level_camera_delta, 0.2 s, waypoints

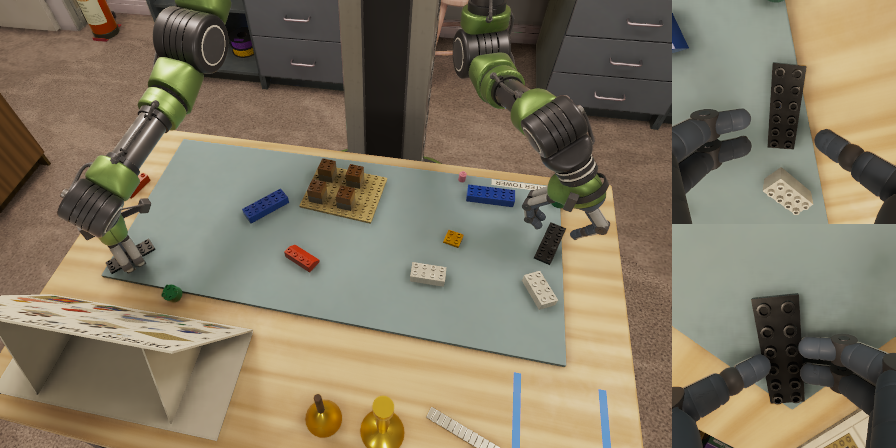R -471 803 545, 0 100 0, 59 0 -81, 21, tips 0 -19 129, 12 19 131, -12 19 131. L 365 760 540, 0 100 0, 84 0 -54, 48, tips 0 33 133, 12 -33 135, -12 -32 133. Base. Camera 816, -5 80 60, 100 6 0

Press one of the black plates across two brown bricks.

R499498501501500500485t500503498i500497498m500497498 L500500500501501500494t500496497i500504497m500504498 B501500500
